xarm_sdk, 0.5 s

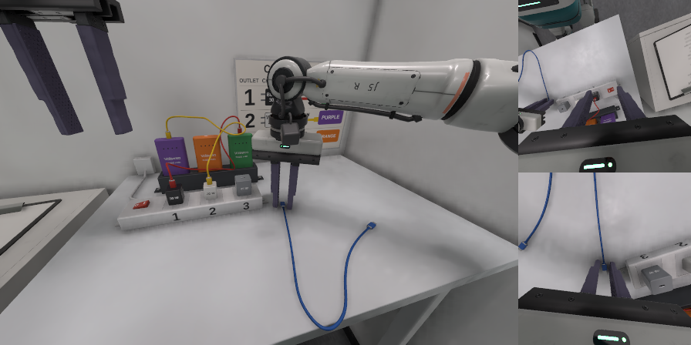R 498 -80 16, 8 -3 -100, 31 95 0, 22. L 421 210 215, -1 0 -100, 0 100 0, 59. Base. Head -3 26. Camera 162 -5 261, 90 -5 -44, -5 -100 0
right.set_servo_cartesian([498.1, -80.1, 16.1, -179.9, 4.8, 162.2])
right.set_gripper_position(148)
left.set_servo_cartesian([420.5, 210.4, 214.8, 180.0, -0.3, -180.0])
left.set_gripper_position(392)
base.move(0.0, 0.0, 0.0)
head.move(-3.1, 26.2)

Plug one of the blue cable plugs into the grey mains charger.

right.set_servo_cartesian([497.9, -80.0, 11.9, -180.1, 5.3, 162.2])
right.set_gripper_position(2)
left.set_servo_cartesian([420.5, 210.6, 215.0, 180.0, -0.3, -180.0])
base.move(-0.1, 0.0, 0.0)
head.move(-3.2, 26.2)
